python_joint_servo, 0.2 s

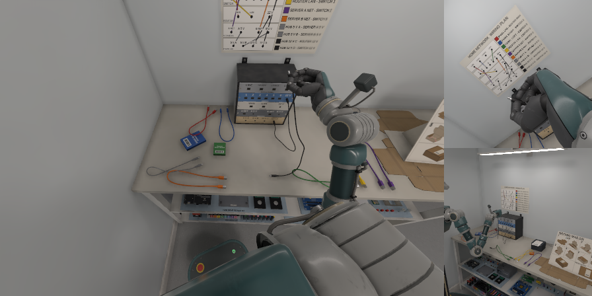R joints -8 25 47 136 50 -54 74, 450 -378 373, 86 51 -12, 52 -85 13, 0, tips 18 35 106, 19 55 108, 7 44 68, -10 41 60, -21 40 54. Torso joints 722. Base. Camera 118 -32 633, 53 -21 -82, -37 -93 0
arm.servo_j([-0.132, 0.442, 0.822, 2.379, 0.875, -0.950, 1.289])
arm.gripper.move(0.000)
arm.move_thumb(0.018, 0.035, 0.106)
arm.move_index(0.019, 0.055, 0.108)
arm.move_middle(0.007, 0.044, 0.068)
arm.move_ring(-0.010, 0.041, 0.060)
arm.move_little(-0.021, 0.040, 0.054)
torso.move(0.722)
base.move(0.000, 0.000, 0.000)

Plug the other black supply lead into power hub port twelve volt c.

arm.servo_j([-0.032, 0.456, 0.766, 2.385, 0.774, -1.054, 1.441])
arm.move_thumb(0.018, 0.037, 0.105)
arm.move_index(0.019, 0.052, 0.107)
